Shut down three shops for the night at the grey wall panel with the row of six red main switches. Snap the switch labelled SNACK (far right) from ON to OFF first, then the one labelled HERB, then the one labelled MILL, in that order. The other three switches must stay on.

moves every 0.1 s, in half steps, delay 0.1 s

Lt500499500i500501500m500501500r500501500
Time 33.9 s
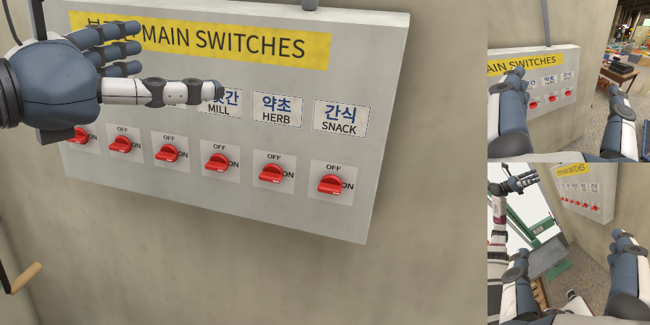C529 R596553288433529568574524563126t500425645i523574647m500574647r477574647e695556200 L477533359575507566566505425126t500576645i523426647m500426647r477426647e417588270

L506508506498504497500t500491500i500509500m500509500r500509500
L515520517494512490500t500488500i500512500m500512500r500512500
L525538529490520480500t500489500i500511500m500511500r500511500
L535554542486526473500t500491500i500511500m500511500r500511500
L542562545483526468500t500493500i500511500m500511500r500511500
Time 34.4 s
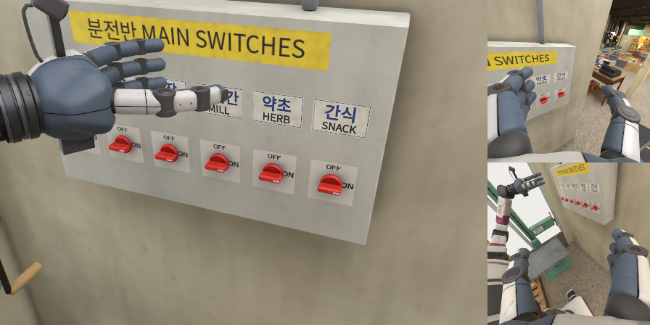C529 R596553288433529568574524563126t500425645i523574647m500574647r477574647e695556200 L482539363582503558558495419108t500564645i523438647m500438647r477438647e417588271

L545562545482524467500t500494500i500511500m500511500r500511500
L542562542482520467500t500494500i500511500m500511500r500511500
L542562537482516467500t500493500i500511500m500511500r500511500
L540562534480510468500t500492499i500511500m500511500r500511500
L541560531478506469500t500491499i500511500m500511500r500511500
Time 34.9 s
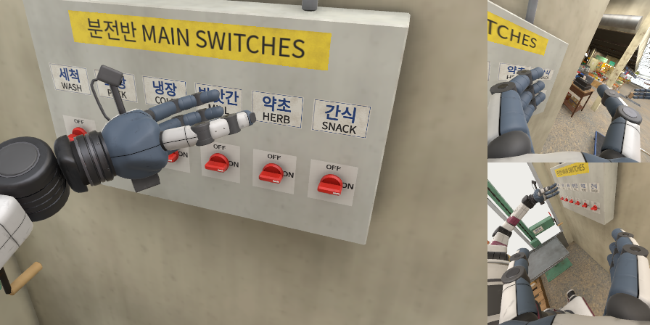C529 R596553288433529568574524563126t500425645i523574647m500574647r477574647e695556200 L493555374589485542535466413083t500556646i523455647m500455647r477455647e419587276

L538556528478504472500t500490500i500512500m500512500r500512500
L536554525479500473500t500490500i500512500m500512500r500512500
L535554523477498474500t500490500i500512500m500512500r500512500
L534554521475496475500t500490500i500512500m500512500r500512500
L533552519475494475500t500489500i500506500m500506500r500506500
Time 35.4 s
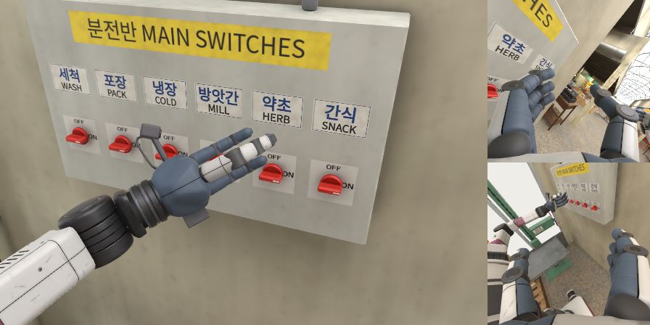C529 R596553288433529568574524563126t500425645i523574647m500574647r477574647e695556200 L503570381584471546522442422054t500543645i523471647m500471647r477471647e421584282

L533550519475492478500t500488500i500505500m500505500r500505500
L535550518473492479500t500488500
L535548518473490479500i500501500m500501500r500501500
L534548517473488479500t500492498i500505499m500505499r500505499
L532548518472488482500t500496500i500501500m500501500r500501500
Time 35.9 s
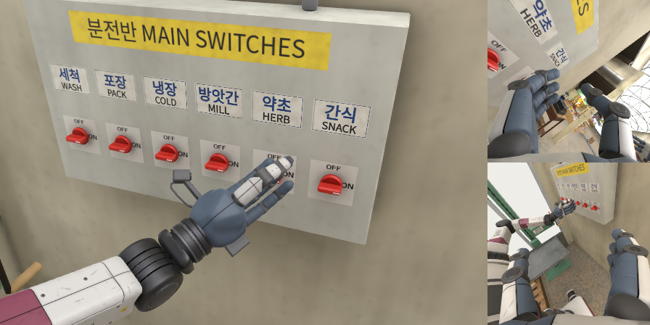C529 R596553288433529568574524563126t500425645i523574647m500574647r477574647e695556200 L512584387574468559514421440033t500529645i523478647m500478647r477478647e424580289

L535546518471486483500t500493498i500503499m500503499r500503499
L535546518471484483500t500486496i500506498m500506498r500506498
L535544518471482483500t500499500i500498500m500498500r500498500
L535542518469480484500
L533540519467478485500t500505502
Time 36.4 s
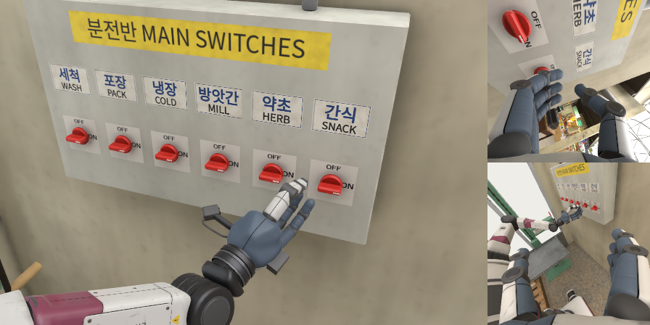C529 R596553288433529568574524563126t500425645i523574647m500574647r477574647e695556200 L521596392560475576507407464020t500519643i523481646m500481646r477481646e431576300

L532538518467476488500
L529532517468476489500
L525524517471478492500
L520518513477480493500
L514512510481484495500
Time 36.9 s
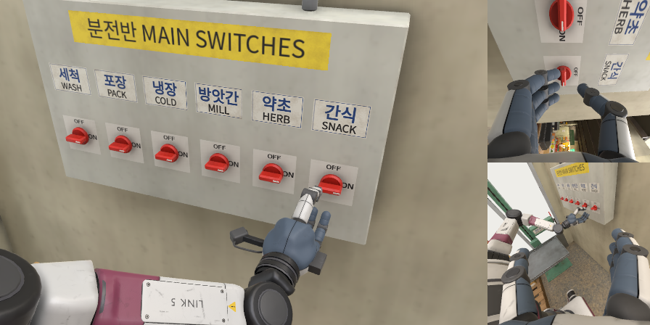C529 R596553288433529568574524563126t500425645i523574647m500574647r477574647e695556200 L529605396542493591501400491028t500523645i523478646m500478646r477478646e441572310

L509508506487488498500
L505502504493492500500
hold
hold
L501500502499500498500i500501500m500501500r500501500
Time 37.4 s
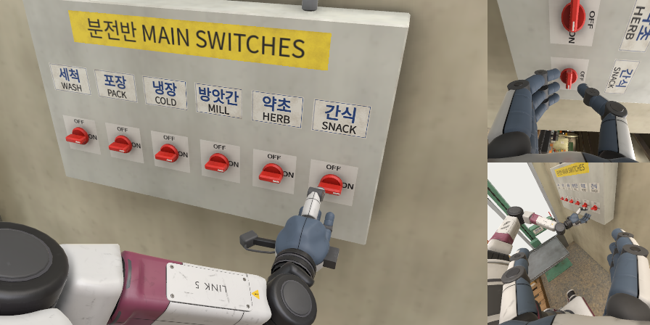C529 R596553288433529568574524563126t500425645i523574647m500574647r477574647e695556200 L530606398534500594500400500028t500523645i523478646m500478646r477478646e446568314

L504500514t500498500
L508500528t500491498i500504499m500504499r500504499
L510500536t500497500i500501500m500501500r500501500
L512500535t500491497i500505499m500505499r500505499
L511500533t500502501i500500501m500500501r500500501
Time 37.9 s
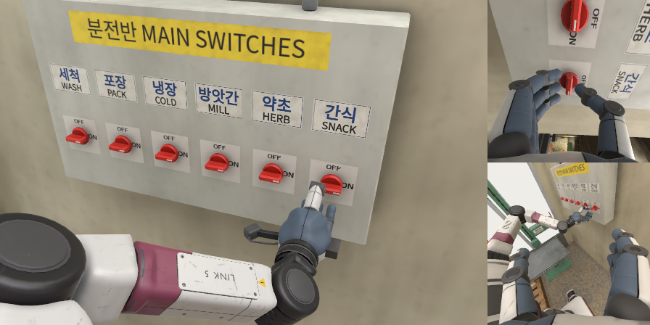C529 R596553288433529568574524563126t500425645i523574647m500574647r477574647e695556200 L532606404534500594500400500021t500519644i523480646m500480646r477480646e450568317

L511500529t500498501i500503501m500503501r500503501
L508500524t500499502i500504501m500504501r500504501
L506500517t500497501i500505500m500505500r500505500
Lt500496501i500506500m500506500r500506500
Lt500499500i500501500m500501500r500501500
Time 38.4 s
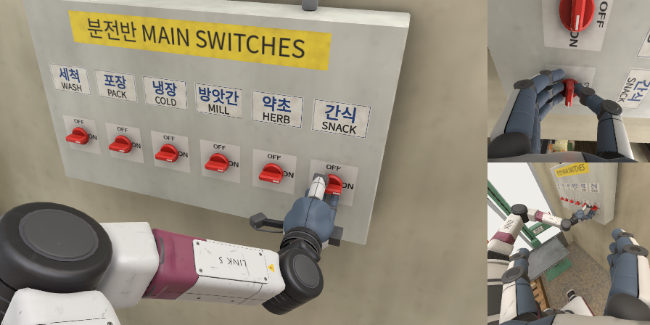C529 R596553288433529568574524563126t500425645i523574647m500574647r477574647e695556200 L534606410534500594500400500014t500516645i523485647m500485647r477485647e454567320

Lt500489495i500505498m500505498r500505498
L502502503t500479489i500510495m500510495r500510495
Lt500474485i500514494m500514494r500514494
Lt500474485i500511495
L501504502498500497500t500474485i500507497m500515494r500515494
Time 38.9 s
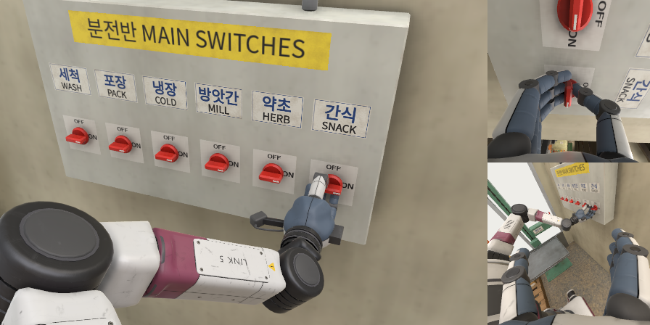C529 R596553288433529568574524563126t500425645i523574647m500574647r477574647e695556200 L534606410534500594500400500006t500512643i523497642m500488646r477488646e455567320

L501506502489500471500e489522497
L501510502478500441500
L503514501469500416500
L506514499464500400500
L508514497461500392500
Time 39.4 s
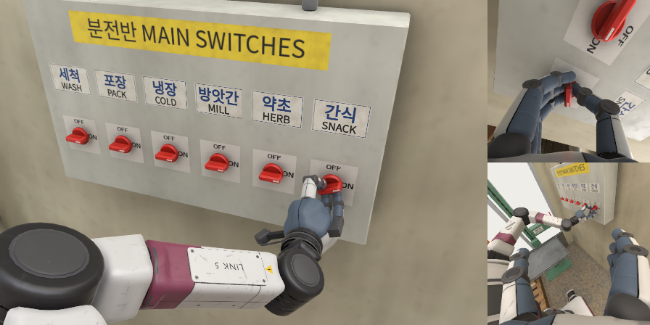C529 R596553288433529568574524563126t500425645i523574647m500574647r477574647e695556200 L534607410534500594456412516006t500511643i523501640m500488646r477489646e453573319

L510512496460500390500
L511508498463500398500
L511506498466500408500
L508504497474500427500e495532496
L506504499483500449500
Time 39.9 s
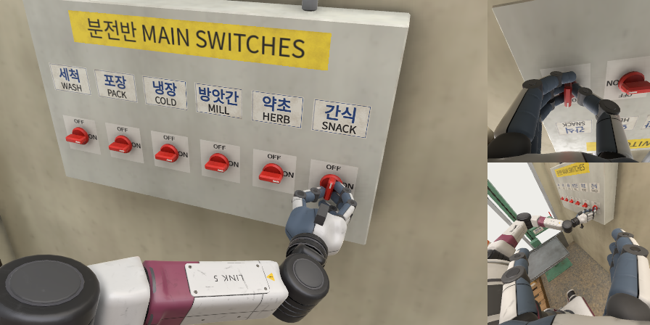C529 R596553288433529568574524563126t500425645i523574647m500574647r477574647e695556200 L537609409534500594407487534006t500511643i523501640m500487646r477489646e451582319

L504504500490500473500m500517493
hold
Lm500516493r500517493
hold
Lt500481490m500512495r500513495
L503502498499500503500t500493497m500504499r500505499
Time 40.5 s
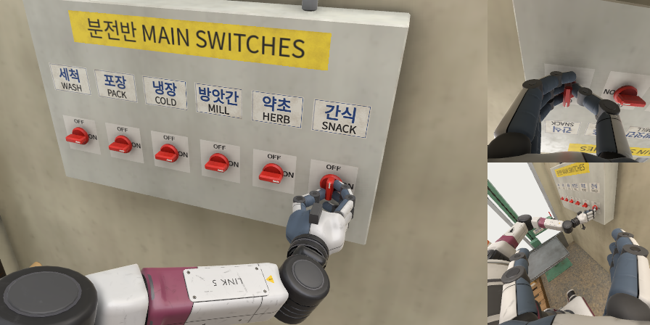C529 R596553288433529568574524563126t500425645i523574647m500574647r477574647e695556200 L537609409534500594406504534006t500511643i523501640m500488646r477487646e450585318

L502502496501500506500t500501500i500499500m500499500r500499500
L500502493501500506500t500502500i500498500m500498500r500498500
L497502488t500503500i500496501m500497500r500496500
L492500476502500503500t500503500i500495501m500496500r500495500
L484500467504500510500t500505500i500487504m500496500
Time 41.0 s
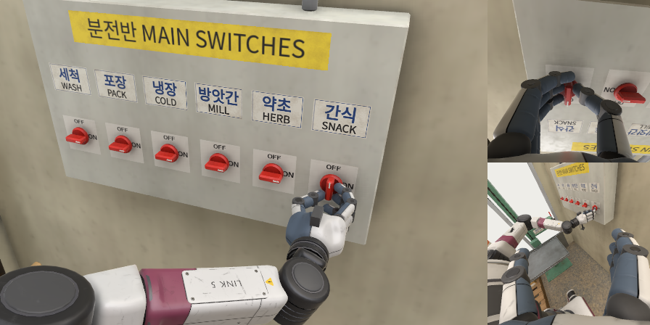C529 R596553288433529568574524563126t500425645i523574647m500574647r477574647e695556200 L536609407534500594406500534012t500515644i523499641m500485646r477484646e450585318

L473498475510500531500t500506500i500486504m500497500
L459496490520500556500t500504500i500487504m500498500
L448496507527500575500t500503501i500491503
L441494518529500581500
L435492524531500584500i500497501m500499500
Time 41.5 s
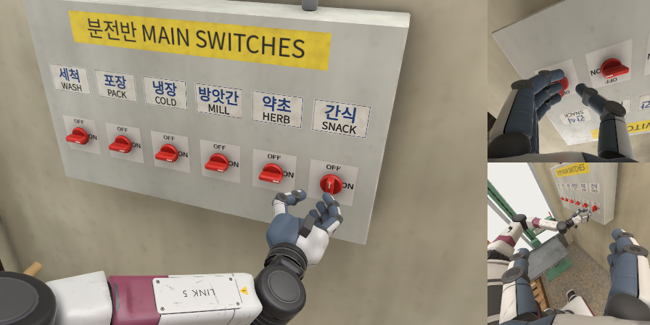C529 R596553288433529568574524563126t500425645i523574647m500574647r477574647e695556200 L525608405534500594420447529022t500521645i523482646m500481646r477481646e441580311

L431492526532500586500
L430494524531498584500e474494474
L436494526530498583500
L450494529528500579500
L466496535524500570500
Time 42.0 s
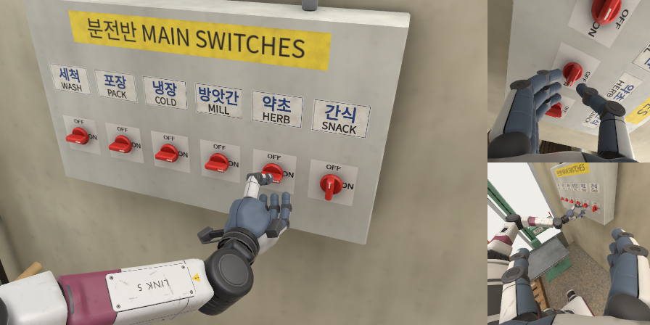C529 R596553288433529568574524563126t500425645i523574647m500574647r477574647e695556200 L509607411534500594475404509023t500521645i523481646m500481646r477481646e436578306

L487498536515500543500
L504500533t500495499i500503500m500503500r500504500
L509498525t500494499i500504500m500504500
L509498518t500495499r500504500
Lt500495500i500504500m500504500r500504500
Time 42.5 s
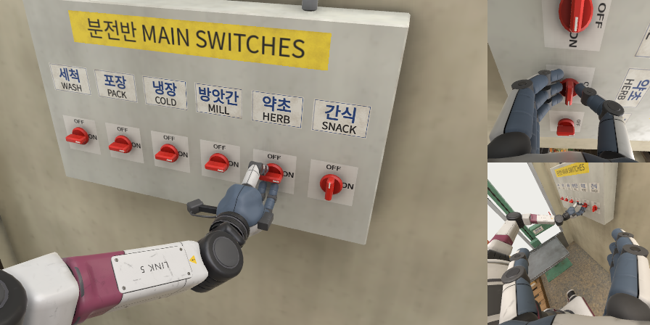C529 R596553288433529568574524563126t500425645i523574647m500574647r477574647e695556200 L507606419534500594500400500017t500518645i523484646m500483646r477484646e439575309

Li500504500m500504500r500504500
Lt500496500i500504500m500504500r500504500
Lt500496500i500504500m500504500r500504500
Lt500494498i500502499m500502499r500503499
Lt500483492i500507497m500508497r500509496
Lt500474485i500512494m500513494r500514493
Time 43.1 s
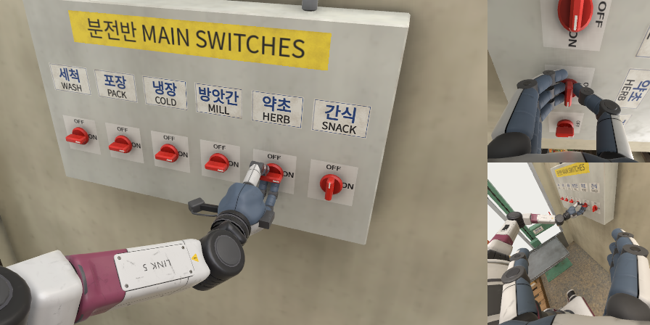C529 R596553288433529568574524563126t500425645i523574647m500574647r477574647e695556200 L508606419534500594500400500009t500514645i523489646m500487647r477488647e440575309

Lt500473484i500512495m500514494r500515493
L501504502499500494500t500473484i500509496m500515493r500516493
L501508502489500471500
L501510502479500443500t500474485r500517493
L503514501468500414500m500515494
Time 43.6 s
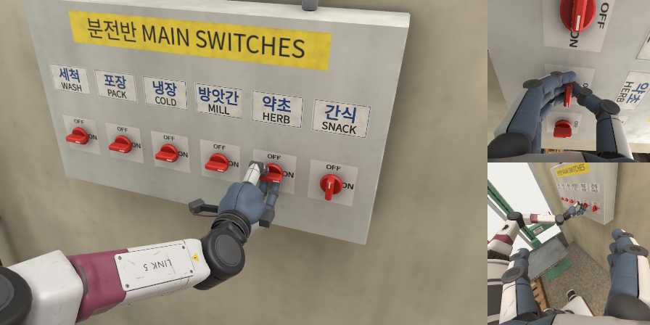C529 R596553288433529568574524563126t500425645i523574647m500574647r477574647e695556200 L508606420534500594492400503006t500512644i523502640m500488646r477488646e440576309

L504514500463500398500e493532497
L509514499460500390500e494532499
Re500500500 L511512498460500390500e500528500
L511510498462500397500e499522498
Re501502502 L511506498465500406500e500520500
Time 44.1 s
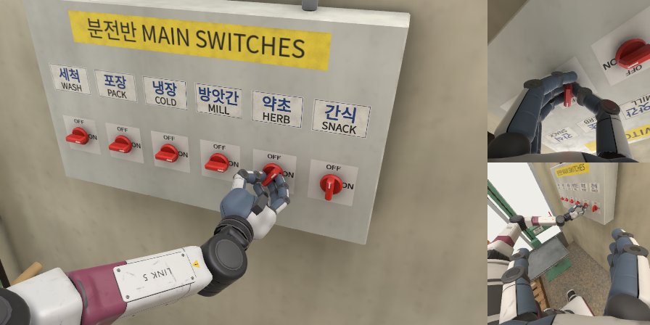C529 R596553288433529568574524563126t500425645i523574647m500574647r477574647e695556200 L509609419534500594421446529006t500511644i523503640m500488646r477488646e439582309

L509504499474500427500
L507504500480500449500
L504502500490500473500m500517493r500516493
L503502501495500489500
hold
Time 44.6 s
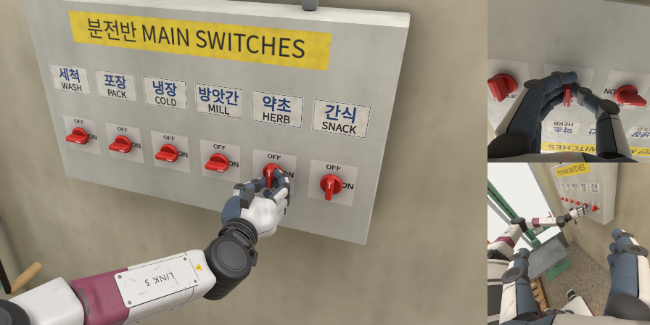C529 R596553288433529568574524563126t500425645i523574647m500574647r477574647e695556200 L510609419534500594406503534006t500511644i523503640m500488646r477487646e439586308

hold
L502502499499498503500t500481490m500513495r500514494
L501502497501498506500t500493497m500504498r500505498
L500502493501500506500t500501500i500499500m500499500r500499500
L497502488t500502500i500498500m500498500r500498500
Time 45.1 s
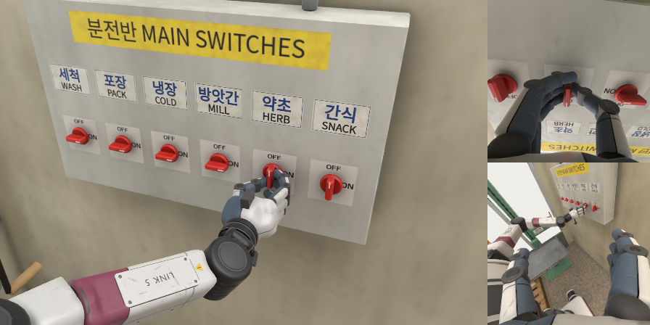C529 R596553288433529568574524563126t500425645i523574647m500574647r477574647e695556200 L510609419534500594406501534007t500512644i523503640m500487646r477487646e439585308

L491502475501500502500t500503500i500496501m500497500r500496500
L485500465503500508500t500503499i500495501m500496500r500495500
L473496475510500531500t500506500i500486504m500495500
L460496492521500557500i500485504m500497500
L449496508526500573500i500486505
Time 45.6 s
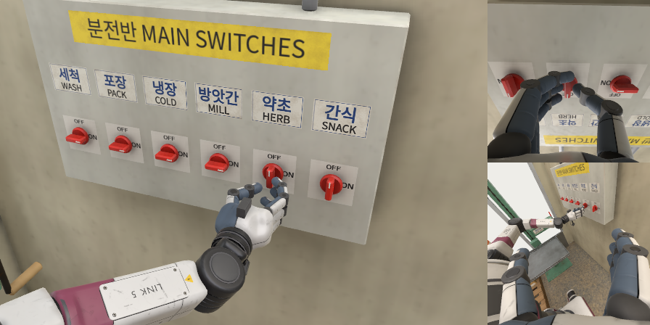C529 R596553288433529568574524563126t500425645i523574647m500574647r477574647e695556200 L507609413534500594407489534016t500516644i523497641m500483646r477482646e434584304

L438494517529500581500i500490503m500499500r500499500
L434492522531500584500i500494502
L430492524531500584500
L433494525531500584500t500501500
L436494526530498583500
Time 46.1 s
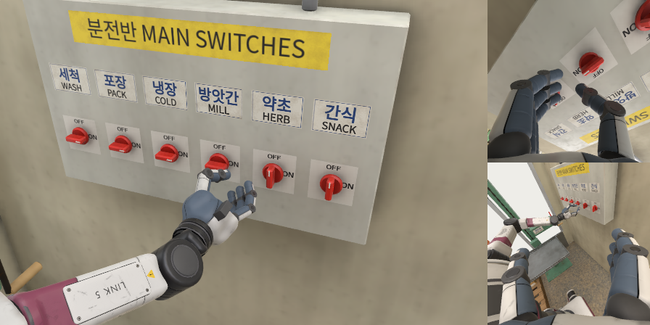C529 R596553288433529568574524563126t500425645i523574647m500574647r477574647e695556200 L491608417535500594441422522022t500520644i523482646m500481646r477481646e430582299

Re500500500 L448494530530498578500e501504502
L466494535526500569500
L487500536514500541500
L504500533504498514500t500497500i500503500m500503500r500504500
L510500527t500496500i500504500m500504500
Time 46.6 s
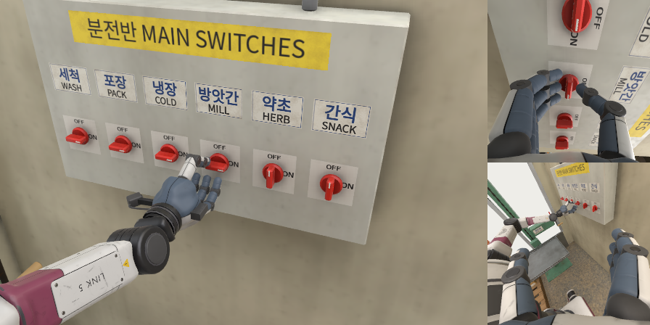C529 R596553288433529568574524563126t500425645i523574647m500574647r477574647e695556200 L480606425535500594499400500023t500521644i523481646m500481646r477481646e431582300

L507500519r500505500
Lt500496500i500504500m500504500r500505500
Lt500496500i500504500m500504500r500504500
L502500503500500500500i500504500m500504500r500504500
Lt500501500i500504500m500504500r500503500
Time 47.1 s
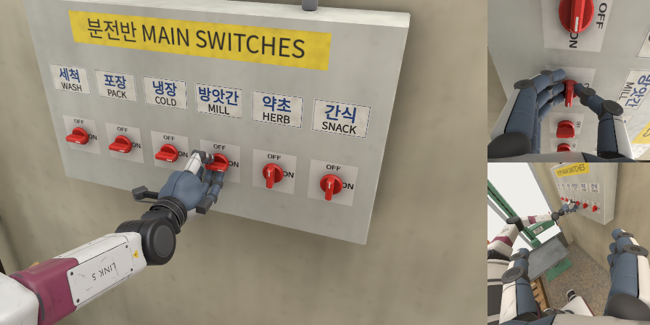C529 R596553288433529568574523563126t500425645i523574647m500574647r477574647e695556200 L481606429534500594500400500013t500517644i523486646m500486646r477487646e434582304

Lt500491496i500504498m500504498r500504498
Lt500480490i500509496m500509496r500510496
Lt500472484i500513494m500513494r500514494
L501502502499500494500t500474485i500510495
L501506502488500470500t500474486i500507497m500514494r500515494
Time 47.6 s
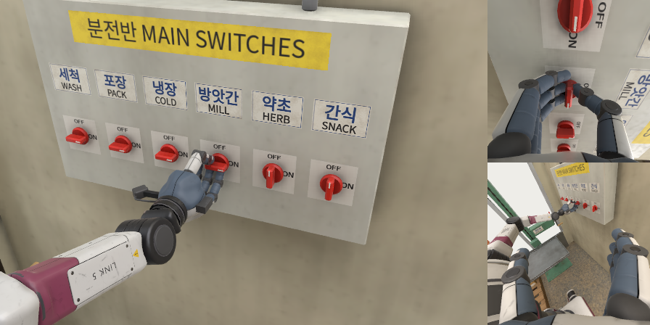C529 R596553288433529568574524563126t500425645i523574647m500574647r477574647e695556200 L481606429534500594500400500006t500513643i523498642m500489645r477489646e434582304

L503510501478500441500t500475486
L504512500471500415500i500501500
L506512499465500397500m500515494
L509512499461500392500
L511510498461500392500
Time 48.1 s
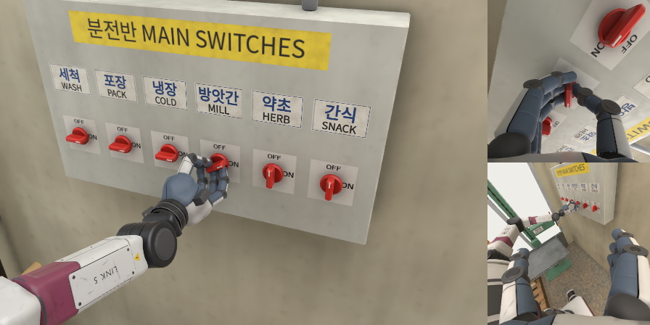C529 R596553288433529568574524563126t500425645i523574647m500574647r477574647e695556200 L482608429534500594447417519006t500512643i523502640m500488646r477489646e434584304

L511506498463500398500
L511504498466500408500
L506502499475500429500e500512500
L504502500482500452500
L503500501490500476500
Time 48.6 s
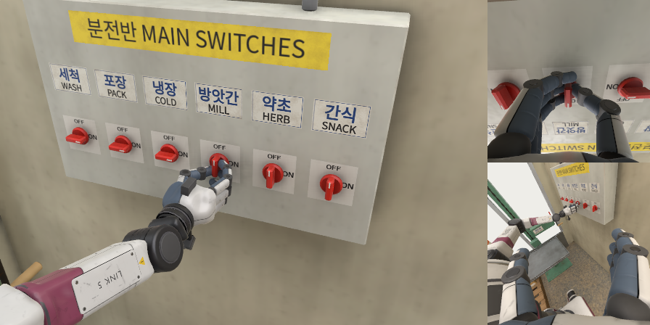C529 R596553288433529568574524563126t500425645i523574647m500574647r477574647e695557200 L484609428535500594406497535006t500511643i523502640m500488646r477489646e434587303

L501500502496498490500t500476487m500516493r500517493
hold
hold
L500500500499500503500t500481490m500512495r500514494
L499500498501500506500t500493497m500504498r500505498
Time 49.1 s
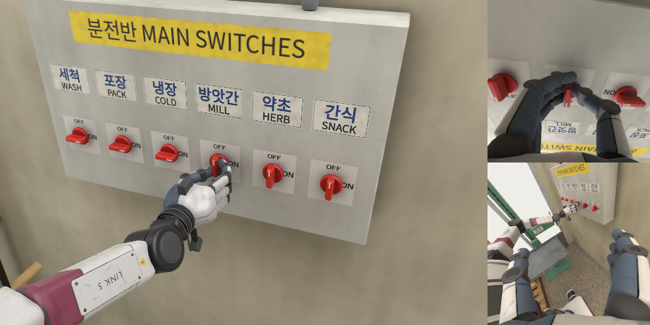C529 R596553288433529568574524563126t500425645i523574647m500574647r477574647e695557200 L484609428534500594406504534006t500512643i523502640m500488646r477488646e434587303

L497500495501500506500t500501500i500499500m500499500r500499500
L495500489t500502500i500498500m500498500r500498500
L490500476501500502500t500503500i500496501m500497500r500497500
L485500460502500503500t500504500i500495501m500496500r500495500
L485500438t500513500i500480504m500488500r500488500
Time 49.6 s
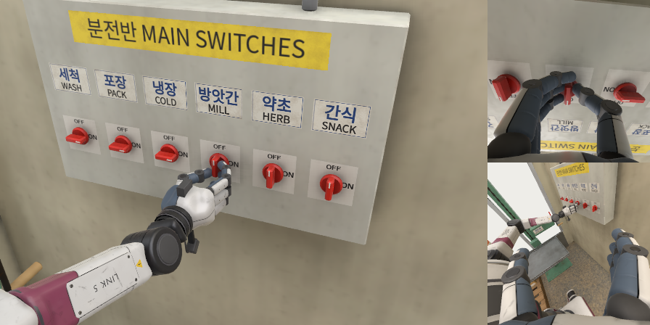C529 R596553288433529568574524563126t500425645i523574647m500574647r477574647e695557200 L483609426534500594406500534011t500515644i523501640m500486646r477486646e432586301

L490500419t500516501i500478505m500485501r500485501
L501500410i500477505
L511500411500500500500i500484503m500493500r500493500
L518500430t500505500i500490501
L516498454
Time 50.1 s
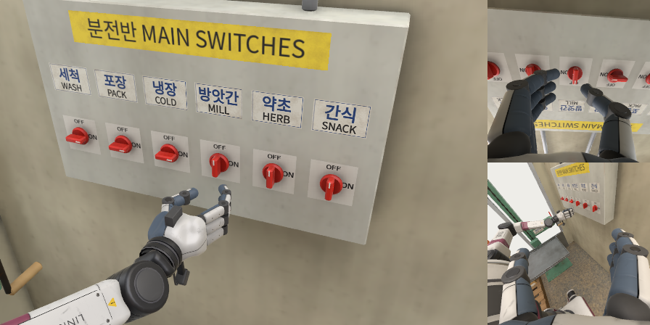C529 R596553288432529568574524563126t500425645i523574647m500574647r477574647e695557200 L482610405534500594406498534041t500530645i523475646m500471647r477471647e423585286

L510500478i500497500
hold
hold
hold
hold
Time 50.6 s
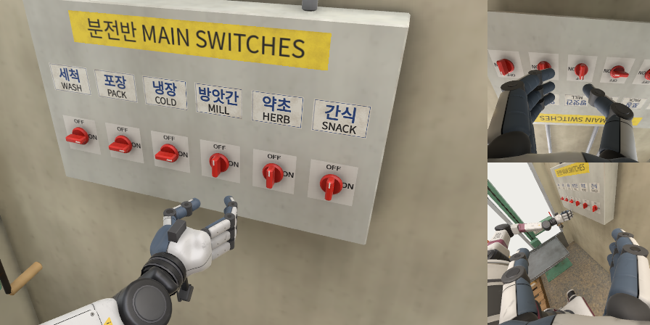C529 R596553288433529568574524563126t500425645i523574647m500574647r477574647e695557200 L484610399534500594406498534045t500532645i523470646m500470646r477470647e421585282

hold
hold
hold
hold
hold
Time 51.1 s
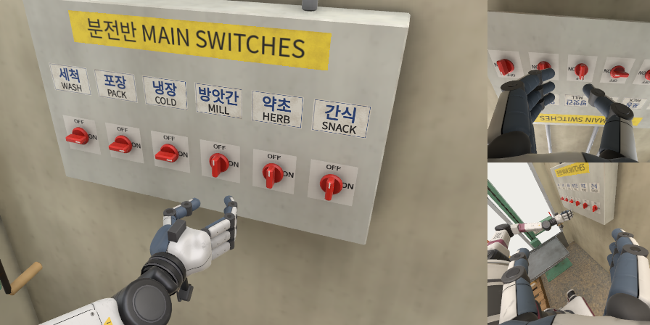C529 R596553288433529568574524563126t500425645i523574647m500574647r477574647e695557200 L484610399534500594406498534045t500532645i523470646m500470646r477470647e421585282

done
